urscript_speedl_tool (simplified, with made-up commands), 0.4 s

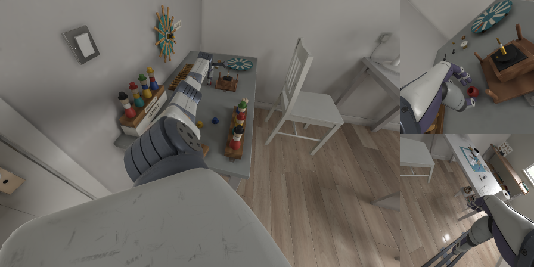R 517 195 174, 0 100 0, 94 0 33, 96, tips 15 -12 123, 21 106 124, 4 106 125, -13 107 122, -28 104 102. L 59 495 902, 2 99 16, -15 16 -98, 35, tips 15 -22 124, 23 -71 126, 6 -72 125, -10 -40 66, -21 -39 59. Base. Head 71 48. Camera 1309, 0 75 67, 100 0 0

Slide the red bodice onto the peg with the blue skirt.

right: speedl(in_tool([0.000, 0.000, 0.000, 0.00, 0.00, 0.00]), a=5)
right: rq_move(0)
right: set_thumb([0.000, 0.000, 0.000])
right: set_index([0.000, 0.000, 0.000])
right: set_middle([0.000, 0.000, 0.000])
right: set_ring([0.000, 0.000, 0.000])
right: set_little([0.000, 0.000, 0.000])
left: speedl(in_tool([0.001, 0.005, 0.027, 0.00, 0.00, 0.00]), a=5)
left: rq_move(199)
left: set_thumb([0.000, -0.013, 0.000])
left: set_index([0.000, 0.022, 0.000])
left: set_middle([0.002, 0.019, 0.000])
left: set_ring([0.000, 0.000, 0.000])
left: set_little([0.000, 0.000, 0.000])
set_base([0.000, 0.000, 0.000])
set_head([0.00, 0.00])
